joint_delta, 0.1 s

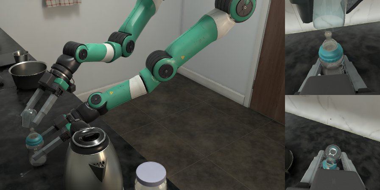R joints -20 48 60 0 -53 0, 640 29 160, 77 27 -58, 34 -94 0, 45. L joints -19 47 25 -60 -14 65, 650 34 45, 90 -9 -42, -10 -100 0, 50. Torso joints 293. Base. Camera 819 826 646, -52 -71 -48, -81 59 1

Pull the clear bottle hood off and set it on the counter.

R542426602514500486488 L500497506513497486483
